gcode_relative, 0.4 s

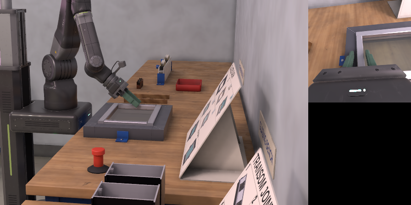R 422 -126 57, 78 1 -63, 1 -100 0, 36. Base. Camera 730 -1944 495, -13 96 -23, 99 13 1

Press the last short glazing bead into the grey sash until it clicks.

G91 G1 X-0.2 Y0.2 Z21.6
